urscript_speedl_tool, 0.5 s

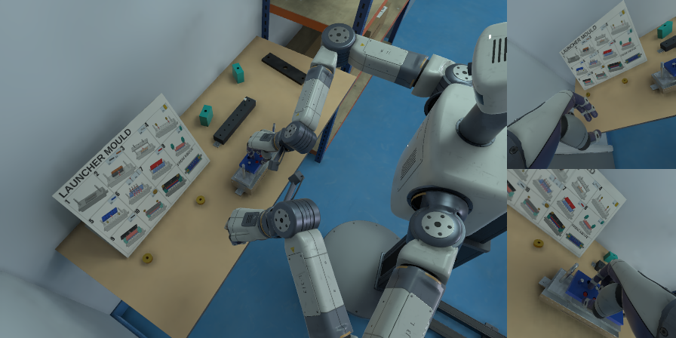R 11 935 598, -8 100 4, -85 -9 53, 8, tips 15 30 124, 15 63 126, 6 43 72, -9 40 63, -22 39 58. L -15 801 298, 1 100 0, 96 -1 -29, 23, tips 14 -28 125, 24 -65 125, 6 -66 126, -10 -40 66, -22 -39 60. Base. Camera 1045, 0 86 51, 100 0 0

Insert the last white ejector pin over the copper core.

speedl(in_tool([-0.004, 0.005, -0.018, 0.00, 0.00, 0.00]), a=5) # right
rq_move(235) # right
set_thumb([0.000, 0.000, 0.000]) # right
set_index([0.000, 0.000, 0.000]) # right
set_middle([0.000, 0.002, 0.003]) # right
set_ring([-0.001, 0.000, 0.002]) # right
set_little([0.000, 0.000, 0.002]) # right
speedl(in_tool([0.000, 0.000, 0.000, 0.00, 0.00, 0.00]), a=5) # left
rq_move(194) # left
set_thumb([0.000, 0.000, 0.000]) # left
set_index([0.000, 0.000, 0.000]) # left
set_middle([0.000, 0.000, 0.000]) # left
set_ring([0.000, 0.000, 0.000]) # left
set_little([0.000, 0.000, 0.000]) # left
set_base([0.000, 0.000, 0.000])
